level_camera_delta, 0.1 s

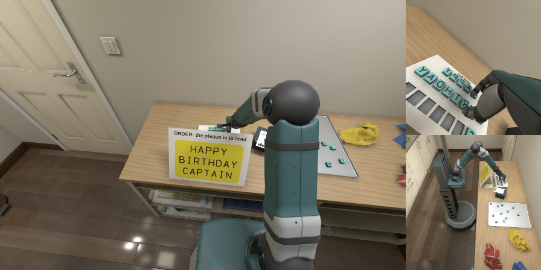R 136 691 593, -8 100 -4, 6 4 100, 15, tips 16 26 124, 15 68 125, 7 44 65. Base. Camera 747, 0 77 64, 100 0 0

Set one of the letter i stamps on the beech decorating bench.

R528474497500500497504t500497500i500503500m499500507 B500500500
